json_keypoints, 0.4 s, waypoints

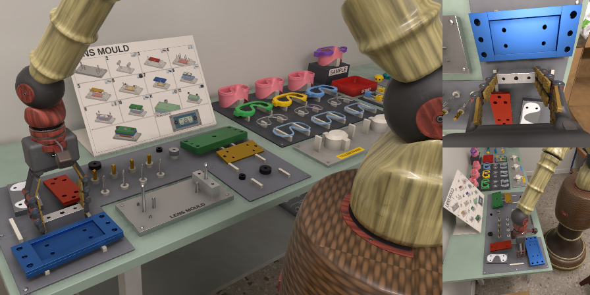R 670 46 31, -1 -1 -100, 48 88 -1, 83. Base. Camera 108 604 573, 32 -83 -46, -93 -38 4
{"arm": {"points": [671.3, 46.9, 150.7, 645.7, 0.8, 31.2, 695.2, 91.6, 30.3]}, "base": [0.0, 0.0, 0.000]}

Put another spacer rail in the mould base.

{"arm": {"points": [629.8, 15.9, 197.8, 628.3, -29.2, 78.1, 631.0, 59.5, 77.6]}, "base": [0.1, 0.0, 0.000]}
